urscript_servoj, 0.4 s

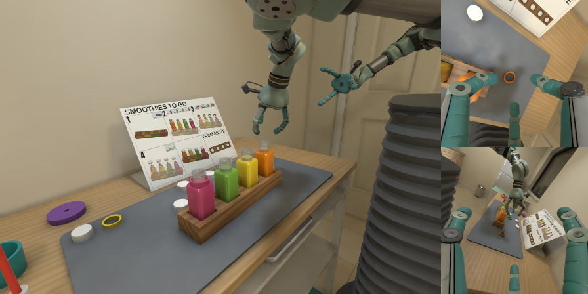R joints -49 114 18 109 10 65 119, 424 -222 289, 15 98 -8, 99 -15 2, 142, tips 0 -82 147, 71 41 147, -71 41 147. L joints 109 40 -114 117 -121 68 28, 521 143 183, 36 -17 -92, 74 -54 40, 60, tips 0 38 146, 33 -19 146, -33 -19 146. Torso joints 369. Base. Camera 168 748 346, 65 -70 -31, -74 -67 -5
servoj([-0.8625, 1.9877, 0.3149, 1.9110, 0.1787, 1.1308, 2.0819]) # right
rq_move(0) # right
set_thumb([0.000, -0.082, 0.147]) # right
set_index([0.071, 0.041, 0.147]) # right
set_middle([-0.071, 0.041, 0.147]) # right
servoj([1.9026, 0.7017, -1.9943, 2.0487, -2.1178, 1.1922, 0.4800]) # left
rq_move(147) # left
set_thumb([0.000, 0.038, 0.146]) # left
set_index([0.033, -0.019, 0.146]) # left
set_middle([-0.033, -0.019, 0.146]) # left
set_torso([0.369])
set_base([0.000, 0.000, 0.0000])

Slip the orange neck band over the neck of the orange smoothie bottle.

servoj([-0.8613, 1.9872, 0.3145, 1.9138, 0.1795, 1.1280, 2.0819]) # right
servoj([1.7674, 0.3880, -2.1034, 1.6413, -1.7893, 1.2618, -0.1502]) # left
set_index([0.033, -0.018, 0.146]) # left
set_middle([-0.033, -0.019, 0.147]) # left
set_base([0.000, 0.000, 0.0001])
